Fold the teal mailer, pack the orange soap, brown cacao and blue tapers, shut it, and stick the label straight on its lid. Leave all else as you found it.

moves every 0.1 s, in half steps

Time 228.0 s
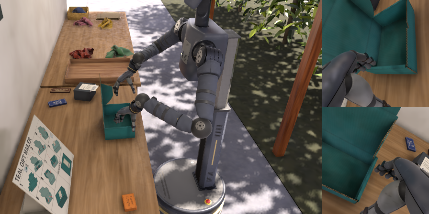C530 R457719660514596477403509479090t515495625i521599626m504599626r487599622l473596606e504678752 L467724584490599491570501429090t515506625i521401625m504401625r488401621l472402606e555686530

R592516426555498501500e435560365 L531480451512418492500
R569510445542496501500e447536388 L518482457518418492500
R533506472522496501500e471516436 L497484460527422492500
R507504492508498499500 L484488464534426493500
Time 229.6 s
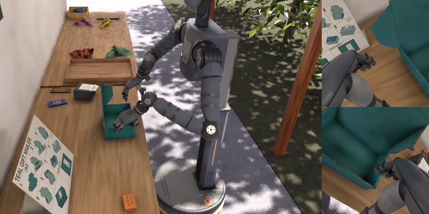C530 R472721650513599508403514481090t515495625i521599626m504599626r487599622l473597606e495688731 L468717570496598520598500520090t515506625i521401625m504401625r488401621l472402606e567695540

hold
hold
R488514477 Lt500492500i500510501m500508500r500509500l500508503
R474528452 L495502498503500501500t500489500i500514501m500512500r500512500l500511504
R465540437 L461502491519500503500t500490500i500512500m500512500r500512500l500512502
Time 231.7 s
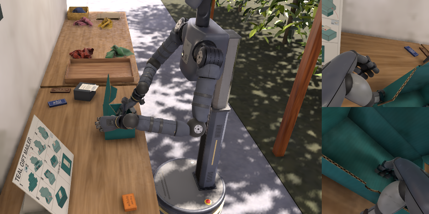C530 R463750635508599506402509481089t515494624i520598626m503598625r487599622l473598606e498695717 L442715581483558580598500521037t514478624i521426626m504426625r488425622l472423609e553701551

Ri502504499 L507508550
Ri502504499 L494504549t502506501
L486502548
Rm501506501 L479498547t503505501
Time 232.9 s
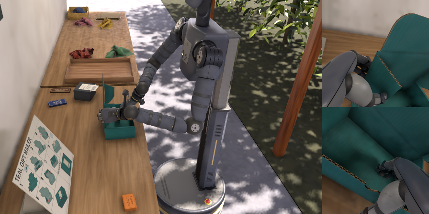C530 R463750635508599507402509481089t515495624i521600625m504597625r487599622l473598606e498695717 L440715597483558580598500521041t515483625i521428626m504427625r488427622l472426609e551704559

L489504509500502500500i500503500m500499500r500502500l500505500
Rm502510501 L487504510t501487498i500504499m500501500r500501500l500503500
L484504507t502475494i500509497m501504498r500503499
Rt500500501m502511501 L483506506t502481496i500507498m501504499r500502499
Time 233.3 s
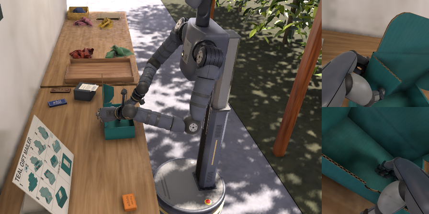C530 R463750635508599507402509481090t515494624i521600625m504598625r487599622l473598606e498695717 L438714599484558580598500520023t516470622i521433624m504430624r488430621l472430609e549704560

L485506505t501487497i500510498m500505499r500502500l500503500
Rt500501500 L487504506i500511498m500504500l500504500
Rm502511501 L488504503t500492498i500511497m500505499r500501500l500504500
Rm502512501 L488504503t501490498i500509498m500504500r500502500l500504500
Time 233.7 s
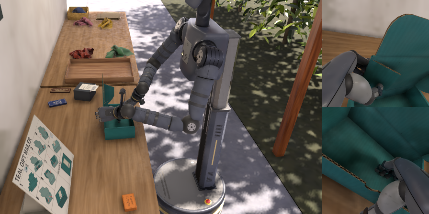C530 R463750635508599507402509481089t515495625i521600626m504598625r487599622l473598606e498695717 L437715600484558580598500520013t516465622i521440623m504435624r488431621l472434609e547704561

L488504503m500504500l500504500
L490504502t500499500i500502500m500501500
L489504500t500499500i500503500m500502500l500504500
Rm502513500 Lt501496499i500505499m500502500r500501500
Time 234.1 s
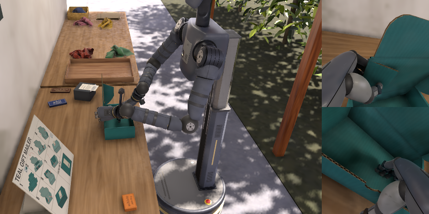C530 R464750635508599507402509481090t515494624i521600626m504598626r487599622l473598606e498695717 L435714600484557580598500520007t515463622i521443623m504439624r488433621l472439609e545704561

L492506501t501496499i500503499
L494506501t501494498i500503499r500501500
Lt501491498i499505499m500501500r500502500
Lt502489496i499507498m500502499
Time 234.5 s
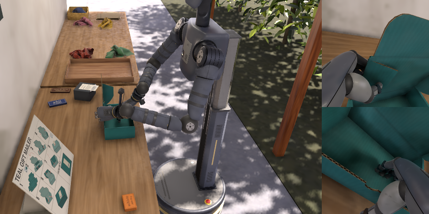C530 R464750635508599507402509481090t515494624i521600626m504599626r487599622l473598606e498695717 L435714600484557580598500520005t515461622i521442624m504440624r488434621l472440609e545704561

Lt502487495i499509497m500502499r500502499
Rm502513499 Lt503484493i500512495m500503499r500503499
L495506502m500503499
Rm502514499 L493506503t503482493i500515495m500506499l500502500
L494506505m500506498
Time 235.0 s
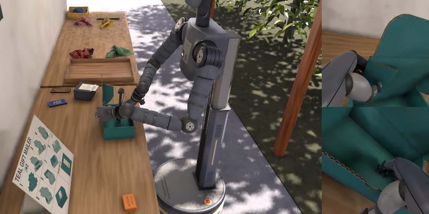C530 R464750635508599507402509481091t515494624i521600625m504600625r487599622l473598606e498695717 L435714600483557580598500520003t515461622i522443624m504442624r488438620l472441609e545704562

Li498515494m500506498r500501500l500503500
Rm502512500 Lt503480492i498516494m500507498
hold
Ri501499500
Rm502511501
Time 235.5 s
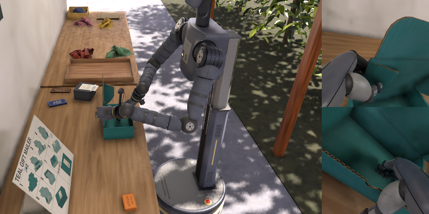C530 R464750635508599507402509481091t515494624i521600625m504600625r487599622l473598606e498695717 L435714600483557580598501520003t515462623i521444625m504443624r488439620l472442610e545704562

L496506500t504478491m501506497l501503499
Ri500499500
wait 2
Ri500501500m503510500 L496506500
hold
Li498514493m500507496
hold
Lt504480492i499514494
Lt502490497i500507498m500503499l501501500
Rm502509500 Lt501500500i501500500m501500500l501500500
Lt500502500i501499500m500498500r500498500l500498500
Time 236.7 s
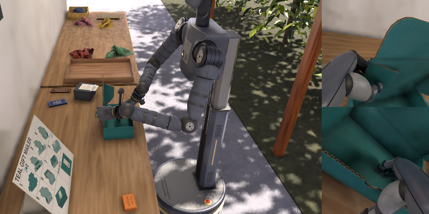C530 R464750635508599507402509481091t515494624i521600625m504600625r487599622l473598606e498695717 L435714600484557580598501520005t515463623i520444625m504442624r488439620l472442610e545704561

L496506500t500503500i501497500m500497500r500497500l500498500
Rm502509501 Lt500503500i500496500m500496500r500495500l500498500
Lt500509500i500490500m500492500r500491501l500490500
Lt501519501i500482500m500487501r500488501l499482500
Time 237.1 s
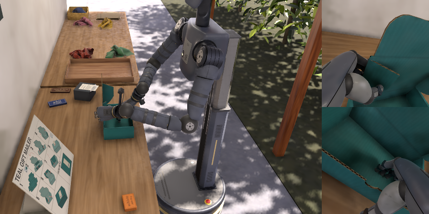C530 R464750635508599507402509481091t515494624i521600625m504600625r487599622l473598606e498695717 L435714600484557580598500520013t514467623i521439625m504438624r488434620l472439610e545704561

Lt501530500i500476500m500482501r500482502l498476500
Rm502508501 Lt502534498i500478500m500480501r500479501l499478498
Lt502527496m500484500l501487498
Lt502517497m500490500r500494499
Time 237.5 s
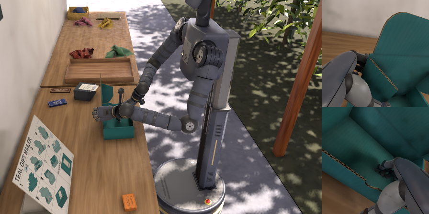C530 R463750635508599507402509481090t515494624i521600625m504600625r487599622l473598606e498695717 L435714600484558580598500520079t516506622i521411625m504414626r488409622l471410608e545704561

Lt501496501
Rm501508501 L510506482t500488503l500499500
L532506459t500488503l500499500
L547508429497500497500t498490501
